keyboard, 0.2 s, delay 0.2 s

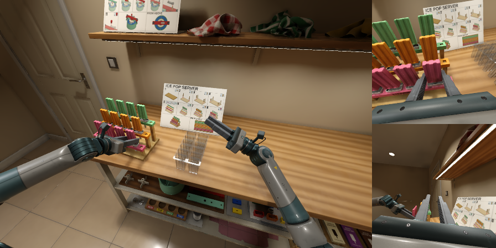R 103 368 512, -80 -35 49, 47 17 87, 26. L -280 514 545, 31 54 78, 93 -1 -36, 46. Base. Head 14 37. Camera 1490, 0 60 80, 100 0 0

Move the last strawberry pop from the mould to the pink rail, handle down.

L> x4
